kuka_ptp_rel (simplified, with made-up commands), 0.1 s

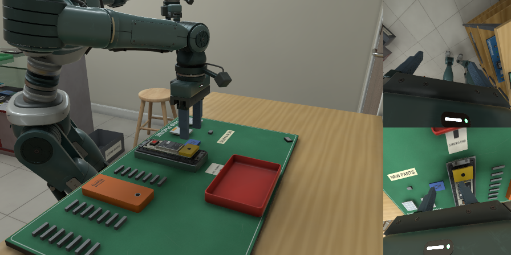R joints 79 100 -89 123 -94 81 -113, 296 -442 77, 0 0 -100, -70 -71 0, 57. L joints 93 52 -79 103 -85 102 -128, 453 242 195, 0 0 -100, 0 -100 0, 110. Torso joints 401. Base. Camera 65 -1098 383, 31 86 -40, 94 -33 1

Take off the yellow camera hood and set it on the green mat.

R: PTP_REL {A1 0.39, A2 1.51, A3 -0.91, A4 -0.88, A5 -0.01, A6 -0.52, A7 -2.39}
